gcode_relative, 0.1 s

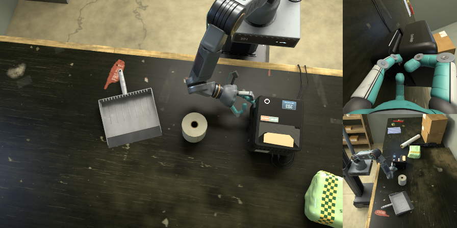R 522 -3 97, 10 96 -26, 86 5 51, 10, tips 0 -1 147, 16 9 109, -17 10 109. Camera 987 -227 1226, -31 -9 -95, -14 99 -5

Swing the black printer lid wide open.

G91 G1 X1.9 Y-0.1 Z9.0 A0.8 B0.0 C-0.3 S10.0
